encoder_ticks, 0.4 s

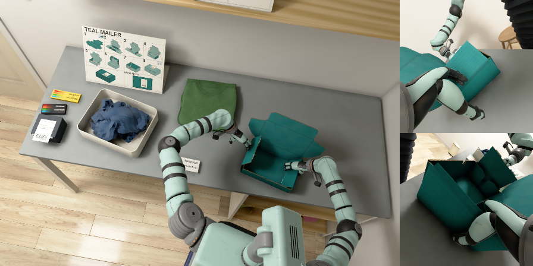R joints 58 36 -48 66 116 -79 -42, 548 -119 16, 0 1 -100, 2 100 1, 42, tips 14 13 105, 17 68 105, 3 67 105. L joints 72 56 -72 76 145 -68 -54, 539 167 93, 0 -11 -99, 1 99 -11, 71, tips 13 2 104, 18 -81 105, 3 -81 105. Torso joints 244. Base. Camera -124 168 1496, 41 13 -90, 39 -92 5
2706,2461,1504,2800,3370,1148,1574,42,14,13,105,17,68,105,3,67,105,2868,2682,1234,2911,3701,1272,1436,71,13,2,104,18,-81,105,3,-81,105,244,0,0,2048

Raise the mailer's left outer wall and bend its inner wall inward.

2706,2456,1497,2793,3356,1152,1575,27,14,16,105,17,53,103,3,61,104,2923,2637,1210,2909,3656,1275,1513,71,13,2,105,18,-81,105,3,-81,105,244,0,0,2048
